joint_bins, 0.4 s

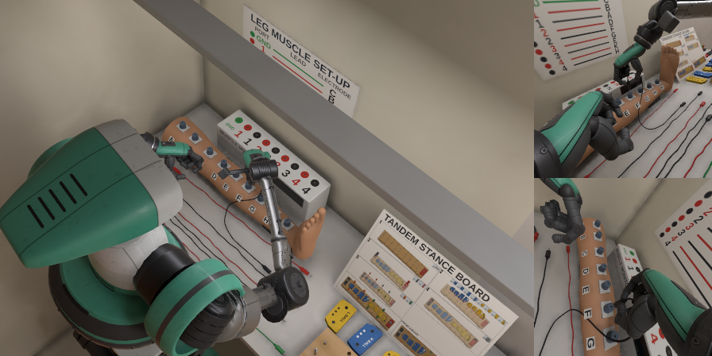R joints 47 8 -61 80 41 -57 3, 485 133 990, 5 6 -100, 57 82 8, 1, tips 17 34 107, 19 54 110, 6 45 63, -10 43 56, -22 42 51. L joints -24 23 21 120 75 -66 -24, 352 243 997, 5 -51 -86, -91 33 -24, 12, tips 18 -28 107, 17 -66 108, 6 -44 74, -10 -40 66, -21 -39 59. Torso joints 418. Base. Camera -256 -584 2420, 44 38 -81, 71 -70 6

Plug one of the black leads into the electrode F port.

128 126 128 121 130 131 125 1 128 128 128 128 128 128 128 128 128 128 128 128 128 128 128 128 128 128 128 128 128 128 31 128 128 128 128 128 128 128 128 128 128 128 128 128 128 128 128 128 128 128
